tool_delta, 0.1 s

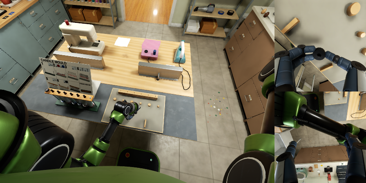R 373 182 67, 0 100 0, 18 0 98, 126, tips 0 -75 146, 12 74 147, -12 74 147. L -34 852 310, -1 100 -1, 76 1 65, 21, tips 0 18 128, 12 -19 130, -12 -20 130. Base. Head 10 59. Camera 1769, 0 86 52, 100 0 0

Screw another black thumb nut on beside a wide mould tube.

R500500500500500500500 L544470454500500488485t500495498i500505499m500505498 B500500500 E500500
